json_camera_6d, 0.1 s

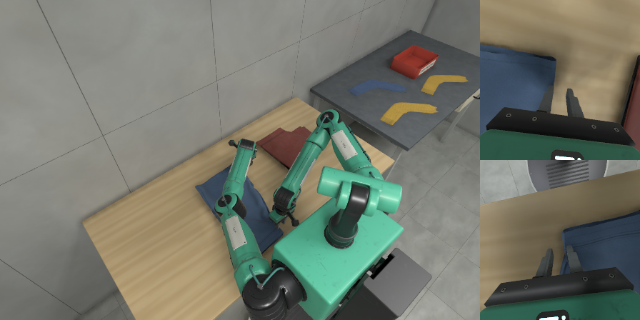R 182 288 1401, 2 66 75, -78 48 -41, 28. L 19 34 1625, -6 45 89, 78 -54 32, 26. Base. Camera 1287, -1 -65 -76
{"right": {"position": [0.182, 0.288, 1.401], "rotation": [0.630, 0.579, -0.518, -0.777, 0.482, -0.405], "gripper": 0.028}, "left": {"position": [0.019, 0.034, 1.625], "rotation": [-0.625, -0.712, 0.320, 0.778, -0.539, 0.321], "gripper": 0.026}, "base": [0.000, 0.000, 0.000]}

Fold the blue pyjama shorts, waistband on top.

{"right": {"position": [0.187, 0.277, 1.396], "rotation": [0.630, 0.578, -0.519, -0.777, 0.482, -0.406], "gripper": 0.032}, "left": {"position": [0.025, 0.027, 1.616], "rotation": [-0.626, -0.713, 0.317, 0.778, -0.543, 0.316], "gripper": 0.032}, "base": [0.000, 0.000, 0.000]}
